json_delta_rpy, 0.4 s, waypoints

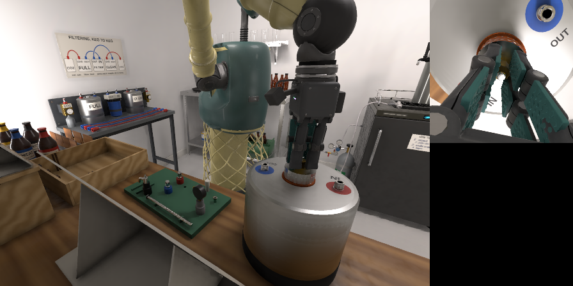R 858 -248 1043, 1 1 -100, -91 40 -1, 13. Camera 1137 -520 1219, -88 28 -38, 31 95 -1

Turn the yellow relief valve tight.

{"arm": {"position": {"x": -0.8, "y": -2.4, "z": -1.1}, "rotation": {"roll": -0.3, "pitch": 0.6, "yaw": -51.3}, "grip": 0.07}}
